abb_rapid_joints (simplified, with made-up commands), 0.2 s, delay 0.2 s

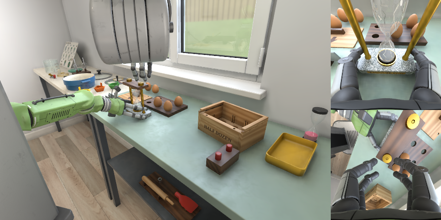R joints -22 1 67 47 117 152 137, 513 -23 199, 0 0 -100, 100 4 0, 35, tips 18 -26 147, 18 26 146, -18 26 146, -18 -26 146. L joints -9 -19 14 85 60 -30 38, 532 40 30, 77 -47 -42, -52 -85 -1, 105, tips 18 64 149, 18 -57 151, -18 -74 146, -18 78 144. Torso joints 821. Base. Camera -190 -322 390, 87 25 -43, 26 -96 -4
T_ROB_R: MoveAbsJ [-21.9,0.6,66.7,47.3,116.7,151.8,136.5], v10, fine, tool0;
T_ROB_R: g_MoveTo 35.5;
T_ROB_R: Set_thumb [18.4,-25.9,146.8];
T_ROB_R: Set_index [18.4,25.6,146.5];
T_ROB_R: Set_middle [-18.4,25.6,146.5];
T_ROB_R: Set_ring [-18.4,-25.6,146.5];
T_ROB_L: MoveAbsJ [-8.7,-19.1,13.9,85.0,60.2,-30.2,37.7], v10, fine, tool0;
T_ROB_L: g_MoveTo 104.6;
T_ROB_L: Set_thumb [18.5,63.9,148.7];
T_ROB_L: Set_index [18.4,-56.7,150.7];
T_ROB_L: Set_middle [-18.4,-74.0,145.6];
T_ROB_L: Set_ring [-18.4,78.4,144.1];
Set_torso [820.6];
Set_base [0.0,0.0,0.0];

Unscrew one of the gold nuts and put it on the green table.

T_ROB_R: MoveAbsJ [-21.4,1.2,63.3,49.2,118.6,149.6,137.9], v80, fine, tool0;
T_ROB_R: g_MoveTo 35.9;
T_ROB_R: Set_index [18.4,26.0,146.5];
T_ROB_R: Set_middle [-18.4,25.9,146.5];
T_ROB_R: Set_ring [-18.4,-26.0,146.5];
T_ROB_L: MoveAbsJ [-8.7,-19.1,13.9,85.0,60.4,-30.3,37.6], v10, fine, tool0;
T_ROB_L: g_MoveTo 88.3;
T_ROB_L: Set_thumb [18.5,62.4,149.0];
T_ROB_L: Set_index [18.4,-43.6,151.7];
T_ROB_L: Set_middle [-18.4,-51.5,151.7];
T_ROB_L: Set_ring [-18.4,51.3,151.5];
Set_base [0.0,0.1,0.0];
